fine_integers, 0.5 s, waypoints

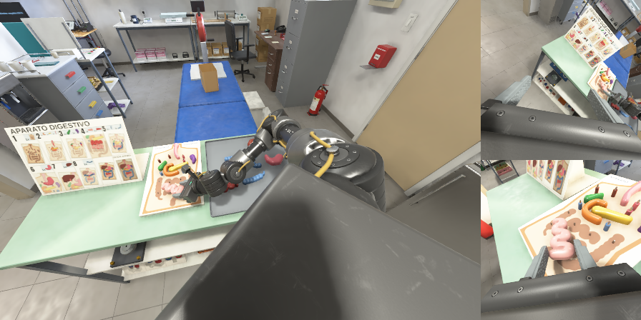R 521 -165 901, 75 34 -57, 43 -90 2, 49. L 376 432 1214, 72 -30 -63, -13 -95 29, 110. Base. Head -50 49. Camera 101 -60 1487, 42 -51 -75, -77 -64 0
52129,-16505,90093,-25638,-5888,-13457,4930,37560,43176,121357,25768,-85,11316,11000,0,0,0,-8750,8487

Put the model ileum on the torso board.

53265,-17380,93418,-23865,-8883,-12599,3959,37538,43189,121358,25767,-85,11319,11000,2,-6,-2,-8748,8486
